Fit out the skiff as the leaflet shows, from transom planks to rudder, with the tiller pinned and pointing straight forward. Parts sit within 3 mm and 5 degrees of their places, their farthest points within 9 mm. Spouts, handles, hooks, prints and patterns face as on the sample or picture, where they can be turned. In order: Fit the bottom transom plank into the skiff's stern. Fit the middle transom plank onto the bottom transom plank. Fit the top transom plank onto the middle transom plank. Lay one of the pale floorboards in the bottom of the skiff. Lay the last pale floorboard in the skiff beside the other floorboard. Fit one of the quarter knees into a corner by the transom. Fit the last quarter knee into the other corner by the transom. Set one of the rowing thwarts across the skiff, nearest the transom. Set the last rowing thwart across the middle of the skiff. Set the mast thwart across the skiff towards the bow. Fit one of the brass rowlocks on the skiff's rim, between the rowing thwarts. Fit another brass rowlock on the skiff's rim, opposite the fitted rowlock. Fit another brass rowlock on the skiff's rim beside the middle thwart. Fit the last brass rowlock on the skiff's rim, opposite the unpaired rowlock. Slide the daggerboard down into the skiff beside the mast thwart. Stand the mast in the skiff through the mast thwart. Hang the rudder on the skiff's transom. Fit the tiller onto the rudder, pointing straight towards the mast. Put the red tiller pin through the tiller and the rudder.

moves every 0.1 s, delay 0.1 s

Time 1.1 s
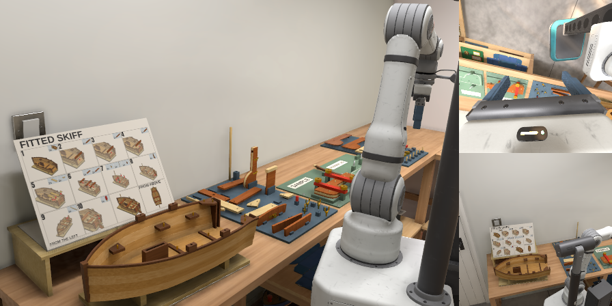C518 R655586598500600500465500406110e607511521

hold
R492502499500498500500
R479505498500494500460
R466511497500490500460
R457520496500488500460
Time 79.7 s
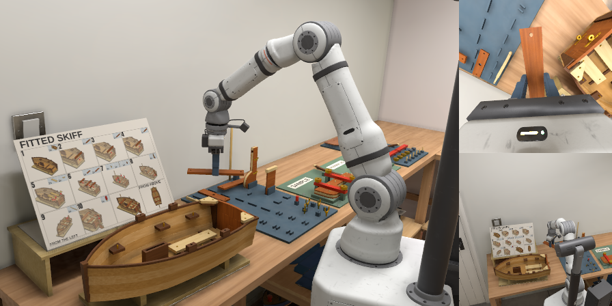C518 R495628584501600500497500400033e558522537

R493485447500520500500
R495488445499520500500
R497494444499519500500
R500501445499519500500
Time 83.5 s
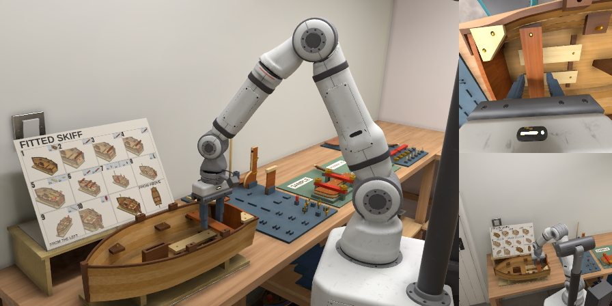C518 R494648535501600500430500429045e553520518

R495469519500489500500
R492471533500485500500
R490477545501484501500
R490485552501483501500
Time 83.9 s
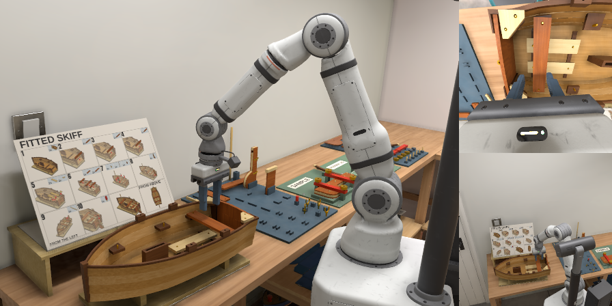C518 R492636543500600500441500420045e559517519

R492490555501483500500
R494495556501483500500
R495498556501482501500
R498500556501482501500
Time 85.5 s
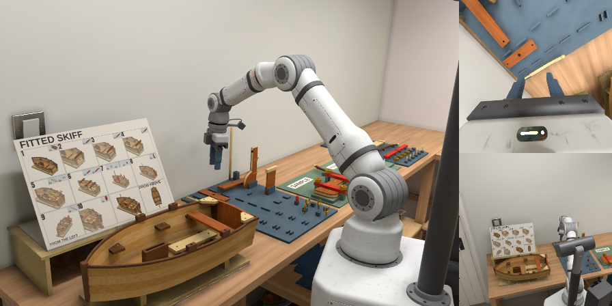C518 R495641637496600498539500408045e549548569

R517522549500483501500
R518526546500483501500
R518529543500483501500
R518533537501483501500
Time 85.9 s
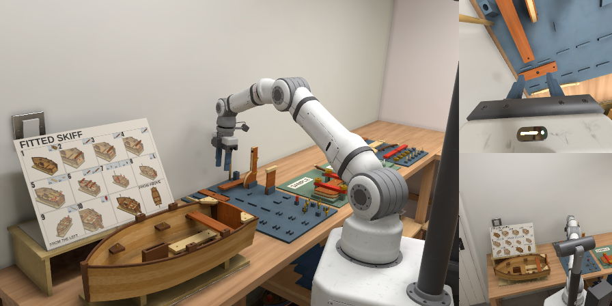C518 R502651658495600496561499420045e551566583

R516536530501484501500
R509531518500489501500
R504522508500494500500
R501513502501497500500
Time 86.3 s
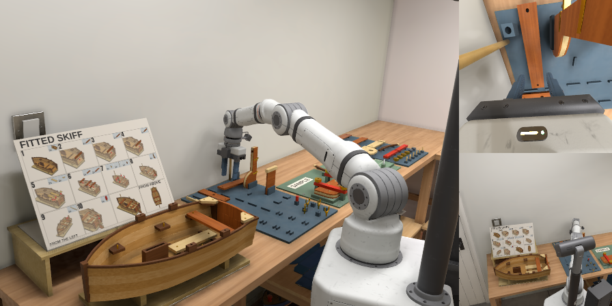C518 R509665671495600494577500436045e553587593

R500507500
hold
hold
hold
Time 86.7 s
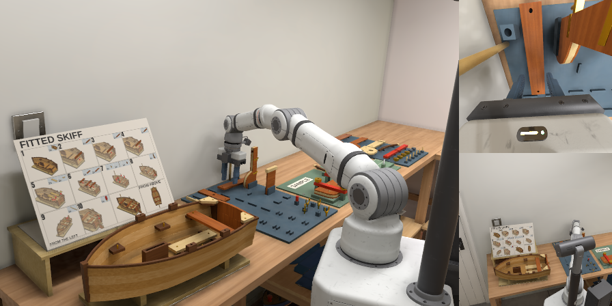C518 R509669671495600495578501438045e553589593

hold
hold
R500506498
R501512497
R501511498
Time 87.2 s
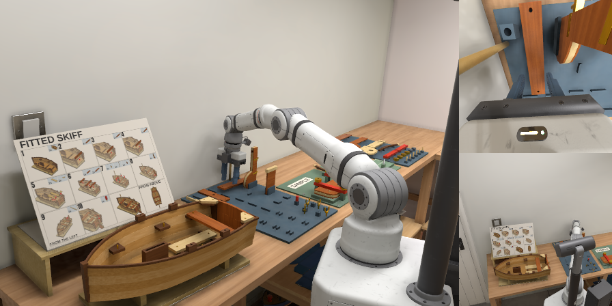C518 R509669671495600495578501438045e552589593

R500506500
R500503500
R500501500
hold
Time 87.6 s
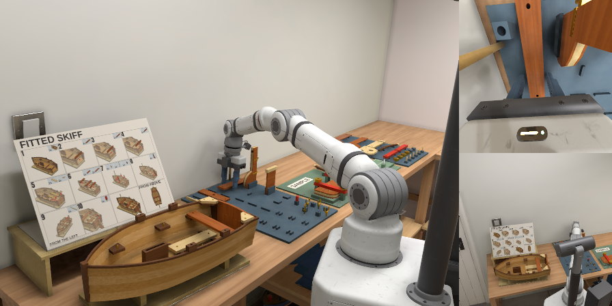C518 R509673670495600495578501438045e552590593

R500499500500500500460
R500499500500500500460
R500500500500500500460
R500500500500500500465
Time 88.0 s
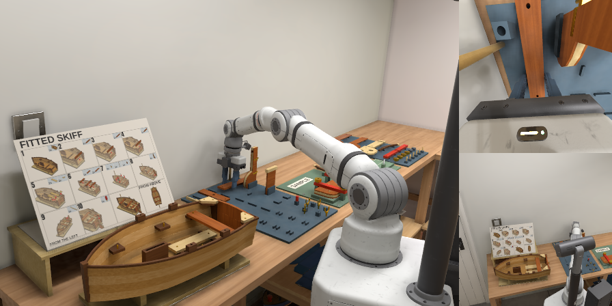C518 R509673670495600495578501438035e552590593

hold
hold
R500495500
R500488499
R499476493
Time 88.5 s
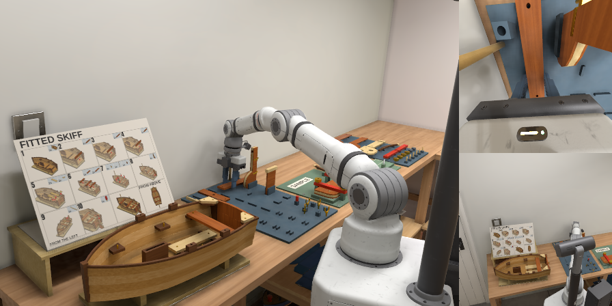C518 R509672671495600495578501438033e552590593

R496467485
R492462472
R489464461
R488467455500505499500
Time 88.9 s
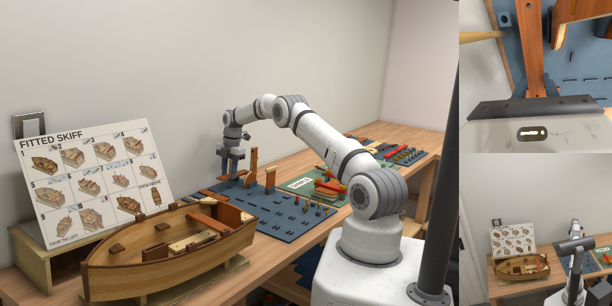C518 R507660664495600495578501438033e552575588

R488472452500511499500
R487476450500515500500
R486478449499517500500
R486480449499518499500
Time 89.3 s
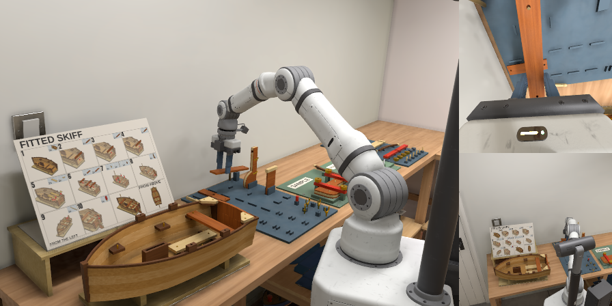C518 R502648644495600497569501428033e551552575

R486482449500519499500
R486483448500519499500
R486484447500519499500
R486486447500519499500
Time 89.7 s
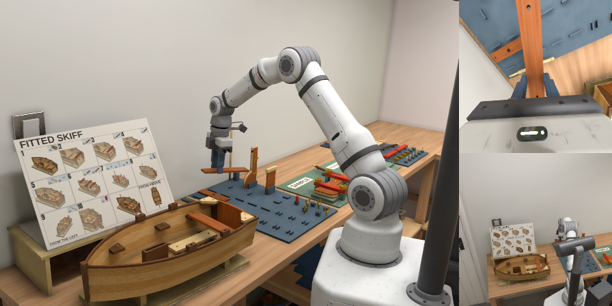C518 R496640622495600498546501411033e551538560

R486487447499519499500
R486487447499519500500
R486489447500519500500
R485490446500519499500
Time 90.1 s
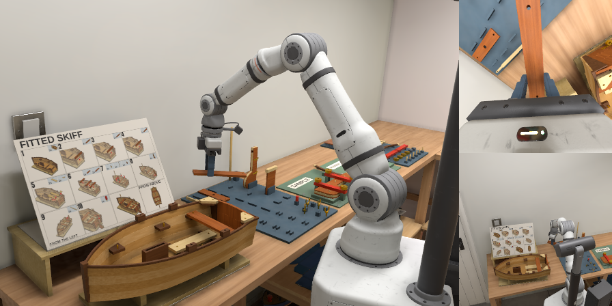C518 R490635599496600500520501402033e552529546

R485491446499519499500
R486493446499519499500
R486494446499519499500
R485495446499519499500
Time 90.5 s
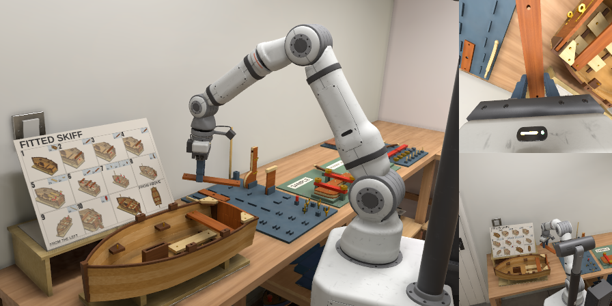C518 R484631576497600501491501400033e552524533

R485497446499519500500
R486500446499519500500
R486502445499519499500
R485506445499519499500
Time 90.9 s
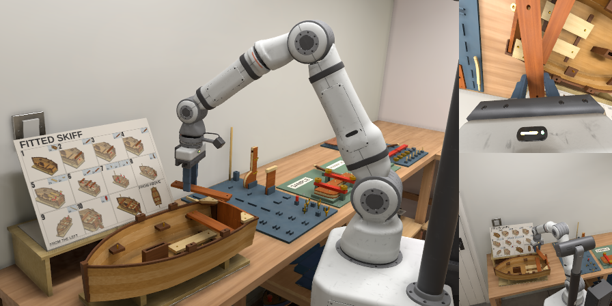C518 R477630552499600501464501407033e551521523

R486511447499519499500
R488519452499518500500
R489525460499517500500
R493525475499513500500
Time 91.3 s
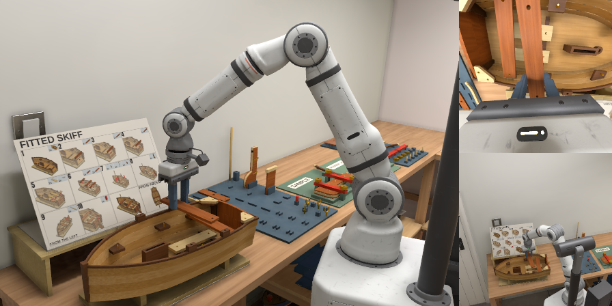C518 R472635530500600501440501420033e546523515

R497521489499508500500
R500514498
R500508500
hold
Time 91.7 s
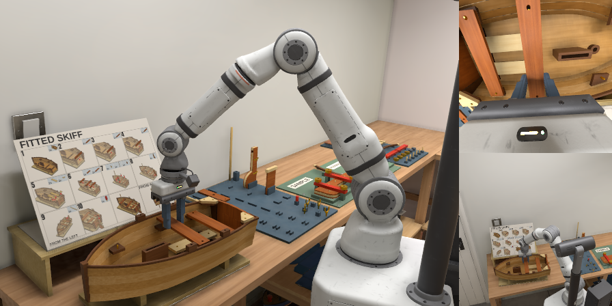C518 R470644523501600500430501429033e541526513

hold
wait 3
R501500501500501499500
R501500501499501498500
R500502500498500497500
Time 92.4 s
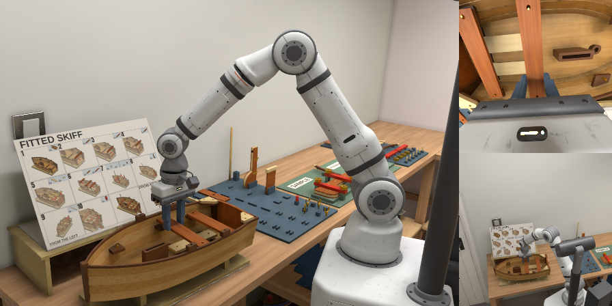C518 R470644523501600500429501429033e540527513

R500503500499500496500
R500505500
R500505500
R501505500499500500500
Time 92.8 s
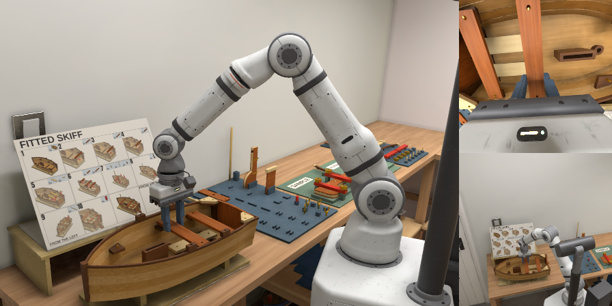C518 R470646523505600499429503429033e538528514

R501505500
R500505500
hold
hold
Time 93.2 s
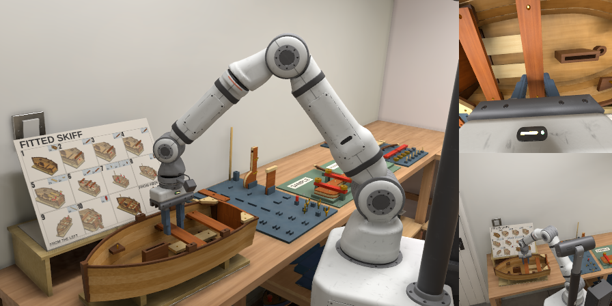C518 R470648523506600498429502429033e536529514

R500500500501500500512
hold
hold
hold
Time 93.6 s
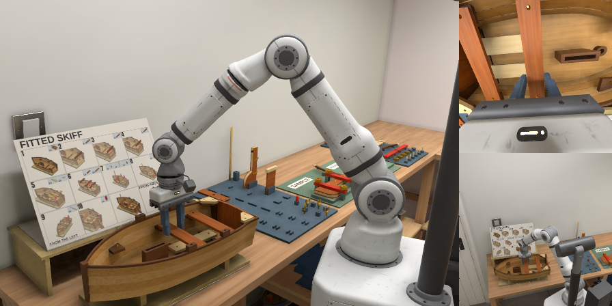C518 R470648523506600498429503429041e536529514

hold
hold
R500494500
R500486501
R501474506
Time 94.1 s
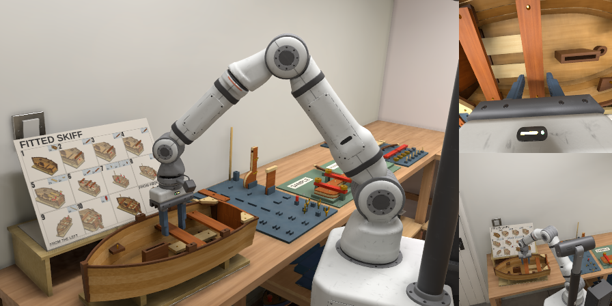C518 R470647523506600498429503429045e537529514

R503465513500499500500
R505464527
R508471541500499501500
R510483551500499501500
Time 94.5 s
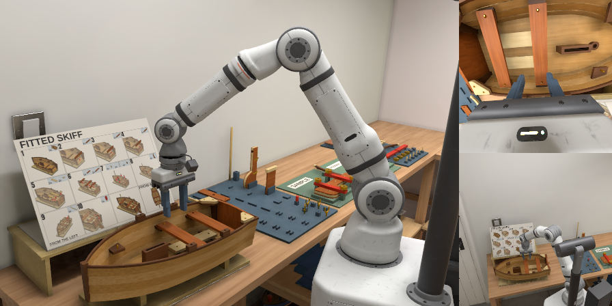C518 R471634529505600499430503429045e544525515

R511493554
R510501555501499500500
R510505555501498500500
R511509554
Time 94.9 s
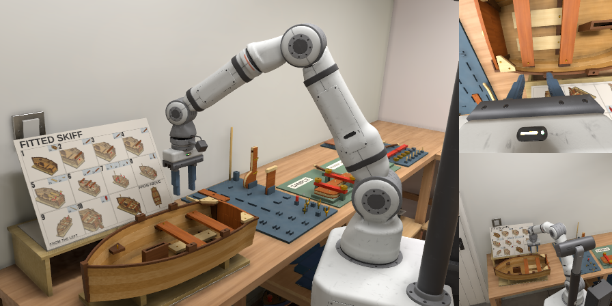C518 R475630552504600499431502428045e547524524

R511511554501499501500
R511513554
R510514554501499501500
R511516553
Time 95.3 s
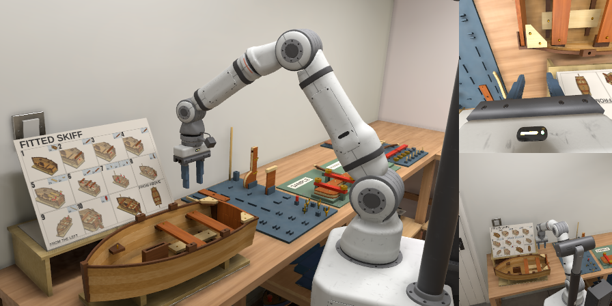C518 R480634575503600499432502427045e546528535

R511517552500499501500
R510518552500499501500
R510519552501498500500
R510520551
